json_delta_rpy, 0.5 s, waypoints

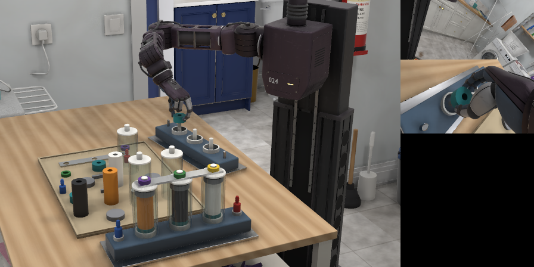R 366 -222 101, 0 0 -100, -7 100 0, 32, tips 13 16 105, 20 61 105, 5 61 105, -9 35 47, -18 35 43. Base. Camera 1896 990 847, -74 -55 -38, -60 80 1

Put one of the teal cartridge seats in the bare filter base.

{"arm": {"position": {"x": 0.2, "y": -0.2, "z": -12.3}, "rotation": {"roll": 0.1, "pitch": 0.1, "yaw": -1.1}, "grip": 0.22, "thumb": {"thumb_x": 0.4, "thumb_y": 16.0, "thumb_z": -3.1}, "index": {"index_x": -1.0, "index_y": -8.1, "index_z": -1.7}, "middle": {"middle_x": -0.1, "middle_y": -7.9, "middle_z": -1.6}, "ring": {"ring_x": 0.8, "ring_y": -0.7, "ring_z": 0.7}, "little": {"little_x": 0.3, "little_y": 0.0, "little_z": -0.1}}, "base": {"forward": 0.3, "left": 0.5, "turn_left": 0.0}}
